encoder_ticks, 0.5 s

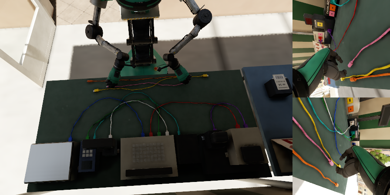R joints 35 26 -42 97 -12 -93 22, 543 -245 54, -3 -65 -76, 100 -3 -1, 14, tips 16 26 124, 15 68 125, 6 43 74, -10 40 66, -21 39 60. L joints 65 40 -81 91 17 -95 52, 549 283 49, -13 63 -77, -98 -20 0, 15, tips 15 -25 124, 15 -68 125, 7 -44 74, -10 -40 66, -21 -40 59. Torso joints 288. Base. Camera 1085 -15 1099, -37 1 -93, 7 100 -2
2445,2346,1567,3155,1907,986,2297,14,16,26,124,15,68,125,6,43,74,-10,40,66,-21,39,60,2793,2503,1124,3087,2243,972,2636,15,15,-25,124,15,-68,125,7,-44,74,-10,-40,66,-21,-40,59,288,0,0,2048

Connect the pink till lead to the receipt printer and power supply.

2420,2339,1554,3116,1885,1033,2331,14,15,26,124,15,68,126,6,43,74,-10,40,66,-22,39,59,2773,2479,1094,3034,2224,1017,2671,15,16,-26,124,15,-68,125,7,-43,74,-10,-40,66,-22,-40,59,288,0,0,2048
